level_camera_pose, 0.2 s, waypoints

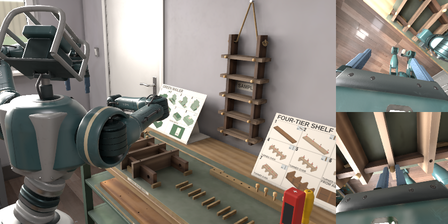R -241 546 1318, 0 100 1, 61 1 -79, 19. L -420 287 1354, 0 100 0, 88 0 -47, 110. Base. Camera 643, 0 28 96, 100 0 0
R440636579500600501561501421019 L395572589500600500588500453110 B500500500

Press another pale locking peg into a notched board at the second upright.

R440637579500600500561500421028
